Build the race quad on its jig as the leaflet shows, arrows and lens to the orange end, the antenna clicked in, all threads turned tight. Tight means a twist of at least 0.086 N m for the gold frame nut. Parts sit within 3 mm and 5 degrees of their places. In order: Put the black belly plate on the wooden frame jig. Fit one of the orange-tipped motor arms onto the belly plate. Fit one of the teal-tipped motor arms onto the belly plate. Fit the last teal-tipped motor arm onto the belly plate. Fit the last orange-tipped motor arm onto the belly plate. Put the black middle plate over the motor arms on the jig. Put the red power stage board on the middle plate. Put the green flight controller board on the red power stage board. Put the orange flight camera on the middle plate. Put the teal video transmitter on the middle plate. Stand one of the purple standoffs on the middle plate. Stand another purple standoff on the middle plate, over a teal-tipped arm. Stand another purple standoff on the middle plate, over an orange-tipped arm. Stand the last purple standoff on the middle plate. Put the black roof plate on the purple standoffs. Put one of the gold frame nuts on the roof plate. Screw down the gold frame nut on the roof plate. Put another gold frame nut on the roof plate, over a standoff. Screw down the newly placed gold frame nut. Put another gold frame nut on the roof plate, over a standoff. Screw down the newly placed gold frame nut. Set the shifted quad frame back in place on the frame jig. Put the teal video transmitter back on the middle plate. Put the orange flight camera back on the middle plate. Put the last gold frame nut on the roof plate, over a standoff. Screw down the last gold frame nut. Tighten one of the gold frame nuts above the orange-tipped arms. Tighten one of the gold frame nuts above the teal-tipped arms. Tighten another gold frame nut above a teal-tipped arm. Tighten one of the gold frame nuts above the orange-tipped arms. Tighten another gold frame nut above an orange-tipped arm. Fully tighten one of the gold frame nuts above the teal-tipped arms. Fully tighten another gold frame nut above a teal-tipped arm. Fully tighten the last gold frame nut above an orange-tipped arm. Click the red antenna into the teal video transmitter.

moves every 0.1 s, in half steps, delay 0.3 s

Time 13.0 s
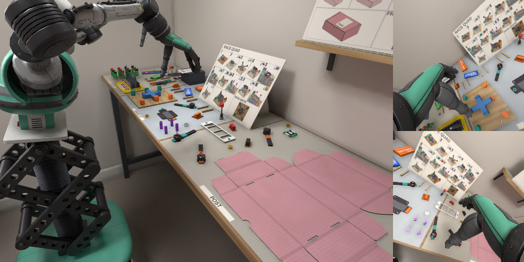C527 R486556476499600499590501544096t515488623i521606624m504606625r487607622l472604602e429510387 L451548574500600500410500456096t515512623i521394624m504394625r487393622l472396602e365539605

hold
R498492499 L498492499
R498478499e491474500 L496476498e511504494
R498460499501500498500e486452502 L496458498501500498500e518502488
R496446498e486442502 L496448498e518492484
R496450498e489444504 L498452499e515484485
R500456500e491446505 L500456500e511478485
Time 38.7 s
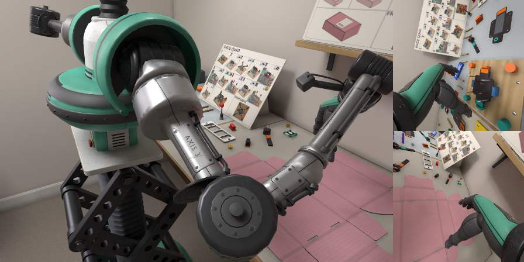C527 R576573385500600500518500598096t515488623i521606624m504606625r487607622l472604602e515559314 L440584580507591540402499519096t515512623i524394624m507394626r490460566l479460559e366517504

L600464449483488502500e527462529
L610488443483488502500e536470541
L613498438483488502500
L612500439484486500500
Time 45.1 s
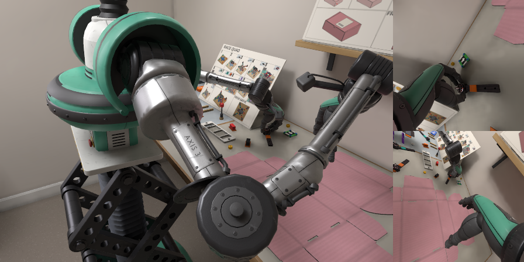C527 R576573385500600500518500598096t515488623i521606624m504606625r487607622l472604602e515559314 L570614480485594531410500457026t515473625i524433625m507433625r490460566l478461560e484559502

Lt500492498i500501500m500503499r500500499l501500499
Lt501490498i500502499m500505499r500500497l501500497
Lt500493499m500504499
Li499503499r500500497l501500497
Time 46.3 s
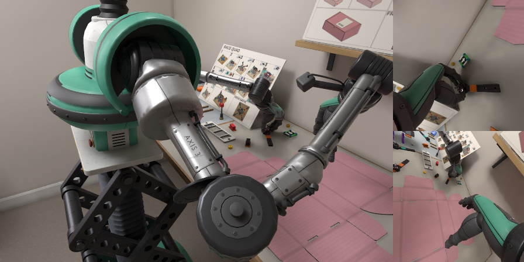C527 R576574385500600500518500598096t515488623i521606624m504606625r487607622l472604602e515559314 L570613480485594531410500457023t515472624i523434625m507434625r491459559l479460554e484559502

L478406490m500504499e505466519
L452416484500504500500t500491498i500504499r500499499
L416450482500510500500l500499499
L394476505500520500500m500505499r500499499
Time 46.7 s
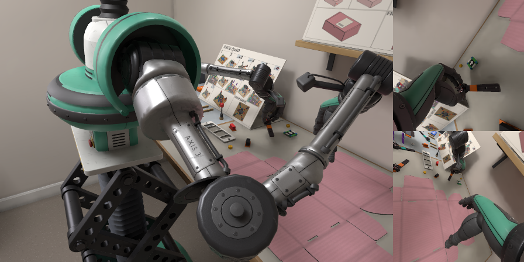C527 R576573385500600500518500598096t515488623i521606624m504606625r487607622l472604602e515559314 L569600479485594531410500457022t515472624i523434625m506434625r490458557l478459552e485555504

L390488544501532503500
L396492575501542503500e375484604
L404492588499546502500e352470600
L408490593499548502500e334460583
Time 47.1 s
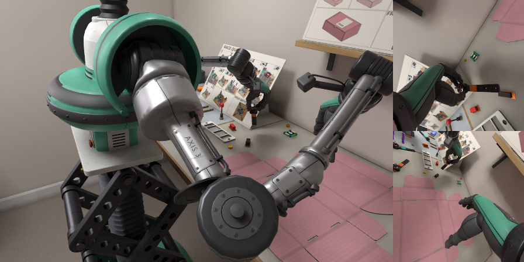C527 R576574384500600500518500598096t515488623i521606624m504606625r487607622l472604602e515559314 L552590479490594532406501467022t515471624i524434625m506434625r490457556l478458551e478554514

L410492594501548503500e323450561
L413490593499548502500
L413492593499548502500
L415490594500548500500
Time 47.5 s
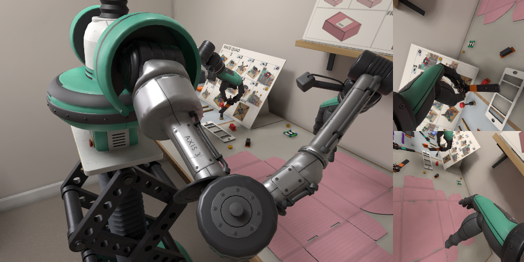C527 R576574385500600500518500598096t515488623i521606624m504606625r487607622l472604602e515560314 L532588497501594534400500501022t515471624i524434625m506434626r490457556l478458551e447548535

L415492594499548502500
L418490592497546501500
L424490590498542499500
L427490589500542500500
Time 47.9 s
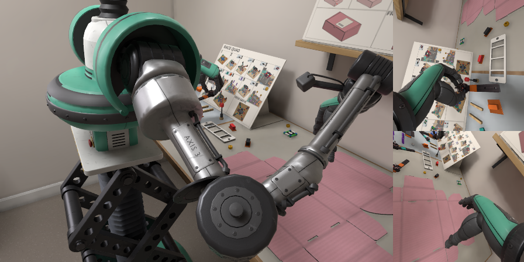C527 R576573385500600500518500598096t515488623i521606624m504606625r487607622l472604602e515559314 L514586517512594533407499536022t515471624i524434625m506434626r490457556l478458551e411534538

L424490590500544500500
L422488594498546499500
L418488596498546499500e485502489
L417488598500548500500e497514501
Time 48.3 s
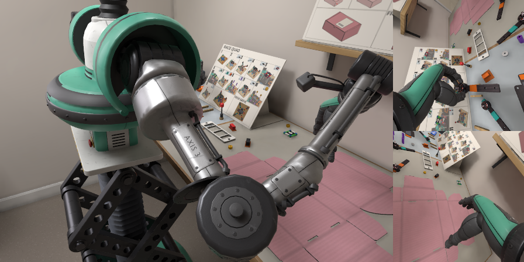C527 R576573385500600500518500598096t515488623i521606624m504606625r487607622l472604602e515559314 L497584535521594527422499563022t515471624i524434625m506434626r490457556l478458551e391523530

L416492595500548500500
L422492594500544500500
L431504578499538502500
L448510560501530503500
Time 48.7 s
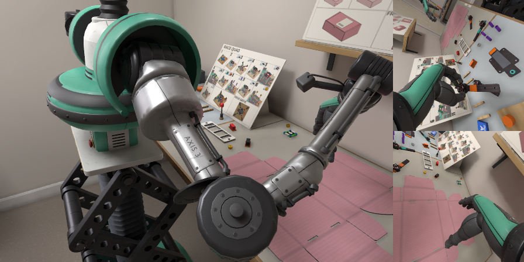C527 R576573385500600500518500598096t515488623i521606624m504606625r487607622l472604602e515560314 L480581555530594518448500586022t515471624i524434625m506434626r490457556l478458551e386522527

L469528538501518503500
L485544519501510503500
L493542508
L497528501
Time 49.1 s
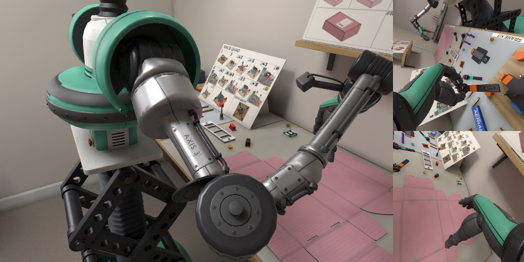C527 R576574385500600500518500598096t515488623i521606624m504606625r487607622l472604602e515559314 L467582570534594510471500596022t515471624i524434625m506434626r490457556l478458551e391524530

L500514500
hold
hold
hold
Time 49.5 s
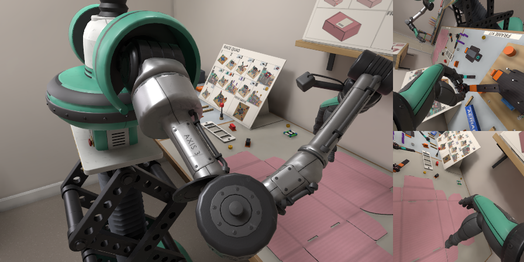C527 R576573385500600500518500598096t515488623i521606624m504606625r487607622l472604602e515559314 L466590571533594509474500597022t515471624i524434625m506434626r490457556l478458551e394526532

L501500503498502503500
L500500504497504505500
L503504504
L501506503499502502500
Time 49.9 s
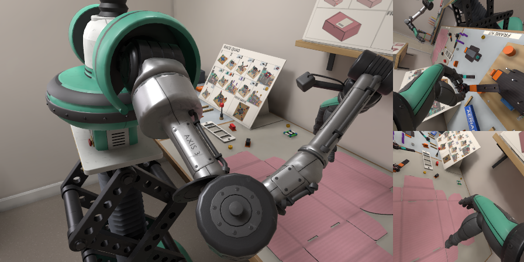C527 R576573385500600500518500598096t515488623i521606624m504606625r487607622l472604602e515559314 L466590571533594509474500597022t515471624i524434625m506434626r490457556l478458551e394526532

L500506500
L500502500499500502500
hold
L500498500
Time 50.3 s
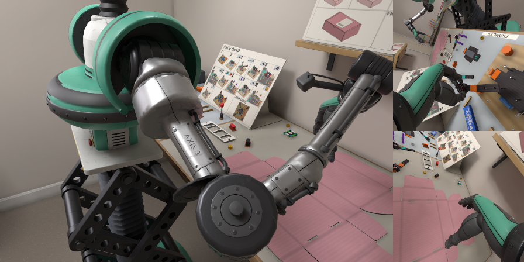C527 R576573385500600500518500598096t515488623i521606624m504606625r487607622l472604602e515559314 L466591572531595507476501597022t515471624i524434625m506434626r490457556l478458551e397527533

L500500500
L500504500
L500510500
L500514500
L500516500
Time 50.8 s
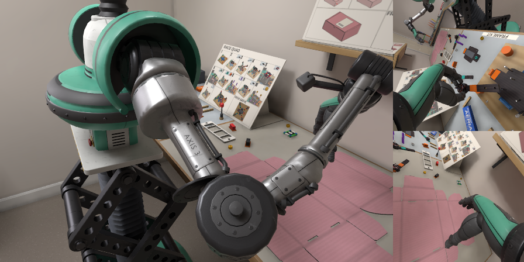C527 R576573385500600500518500598096t515488623i521606624m504606625r487607622l472604602e515559314 L466592572530595506476501597022t515471624i524434625m506434626r490457556l478458551e397527534

L500516500
L500512500
L501506498
hold
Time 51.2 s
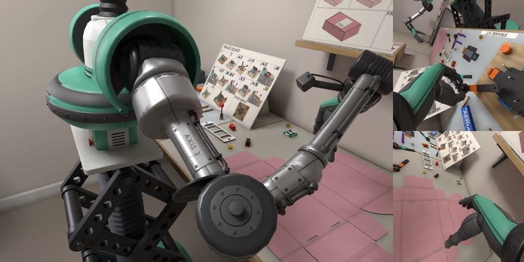C527 R576573385500600500518500598096t515488623i521606624m504606625r487607622l472604602e515559314 L466594572530595506476501597022t515471624i524434625m506434626r490457556l478458551e398528534

L498500499
hold
L500500500
L500504500
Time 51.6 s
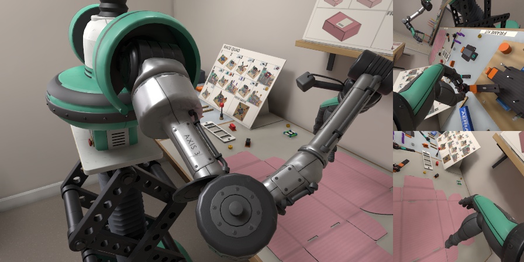C527 R576573385500600500518500598096t515488623i521606624m504606625r487607622l472604602e515559314 L466596572530595506476501597022t515471624i524434625m506434626r490457556l478458551e398528534

L500510500500502500500
L500512500
L500512500
hold
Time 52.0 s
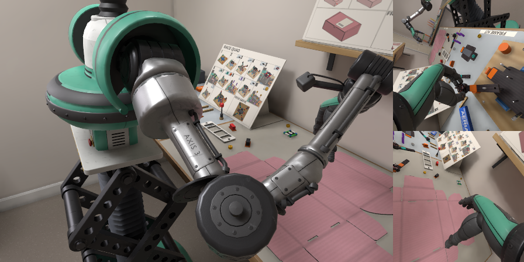C527 R576573385500600500518500598096t515488623i521606624m504606625r487607622l472604602e515559314 L466597572530595506476501597022t515471624i524434625m506434626r490457556l478458551e398528534

hold
hold
L500506500500498500500
L500516500
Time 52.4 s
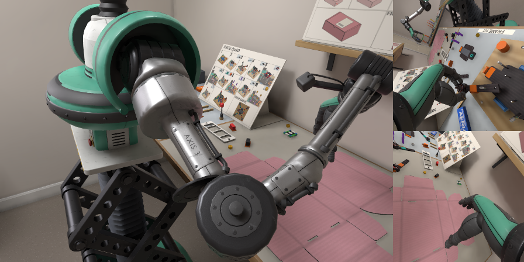C527 R576573385500600500518500598096t515488623i521606624m504606625r487607622l472604602e515559314 L466599572530595506477501597022t515471624i524434625m506434626r490457556l478458551e399529534

L500524500
L500526500
L500522500
L500514500
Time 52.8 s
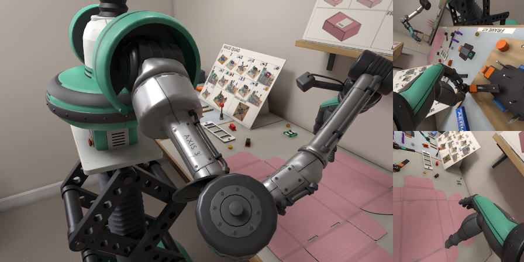C527 R576573385500600500518500598096t515488623i521606624m504606625r487607622l472604602e515559314 L466601572530595506476501597022t515471624i524434625m506434626r490457556l478458551e399529534

hold
hold
L500500500
hold
